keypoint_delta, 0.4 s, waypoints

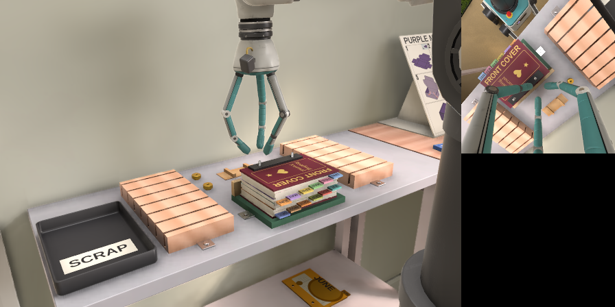R 47 263 733, 2 100 -1, -72 2 69, 30, tips 0 -21 199, 19 11 199, -18 10 199. Base. Camera 1144, -1 35 94, 100 2 0

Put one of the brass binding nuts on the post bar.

R457504507506500523491499479t500499500i500500500m500500500 B500500500
